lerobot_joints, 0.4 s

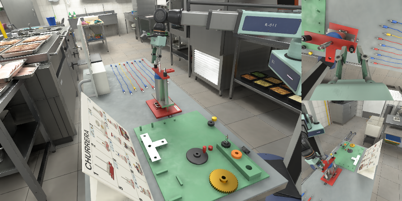R joints 4 97 106 106 11 -87 -49, 756 -5 257, 18 18 -97, 72 -70 0, 28. Torso joints 703. Base. Camera 543 965 568, 23 -84 -49, -97 -21 -9
{"j1.pos": 3.9, "j2.pos": 97.2, "j3.pos": 105.8, "j4.pos": 105.8, "j5.pos": 11.0, "j6.pos": -87.5, "j7.pos": -49.3, "grip.pos": 29, "t1.pos": 702.8, "forward.pos": 0.0, "left.pos": 0.0, "turn_left.pos": 0.0}

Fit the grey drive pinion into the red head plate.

{"j1.pos": 1.7, "j2.pos": 104.0, "j3.pos": 103.7, "j4.pos": 103.7, "j5.pos": 9.9, "j6.pos": -94.6, "j7.pos": -45.4, "grip.pos": 37, "t1.pos": 702.8, "forward.pos": 0.0, "left.pos": 0.1, "turn_left.pos": 0.0}
